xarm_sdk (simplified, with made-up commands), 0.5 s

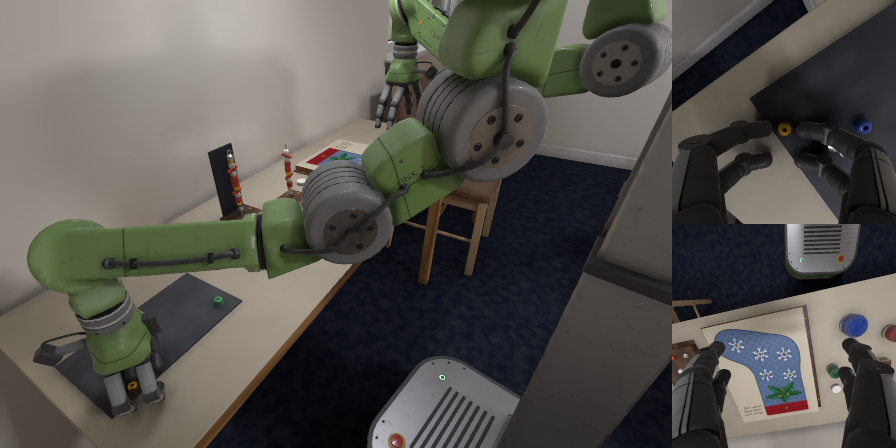R 451 -247 206, 0 0 -100, 0 100 0, 126, tips 18 -74 147, 18 74 147, -18 74 147, -18 -74 147. L 367 539 1, 0 0 -100, 92 -38 0, 23, tips 18 19 130, 18 -19 130, -18 -19 131, -18 19 130. Base. Camera -62 567 495, 57 -61 -55, -74 -67 -2
right.set_servo_cartesian([450.8, -246.7, 206.2, -180.0, 0.0, 180.0])
right.set_gripper_position(850)
right.move_thumb(18.4, -73.8, 146.7)
right.move_index(18.4, 73.6, 146.7)
right.move_middle(-18.4, 73.6, 146.7)
right.move_ring(-18.4, -73.6, 146.7)
left.set_servo_cartesian([366.9, 538.6, 0.9, -179.9, -0.1, 67.5])
left.set_gripper_position(153)
left.move_thumb(18.4, 19.5, 130.1)
left.move_index(18.4, -19.3, 130.2)
left.move_middle(-18.4, -19.5, 130.5)
left.move_ring(-18.4, 19.3, 130.0)
base.move(0.0, 0.0, 0.0)

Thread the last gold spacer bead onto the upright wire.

right.set_servo_cartesian([451.0, -246.6, 206.2, -180.0, 0.0, 180.0])
left.set_servo_cartesian([366.7, 538.3, 0.1, -179.9, 0.0, 67.5])
left.set_gripper_position(63)
left.move_thumb(18.4, 12.5, 130.5)
left.move_index(18.4, -11.9, 130.6)
left.move_middle(-18.4, -10.2, 130.5)
left.move_ring(-18.4, 12.0, 130.5)
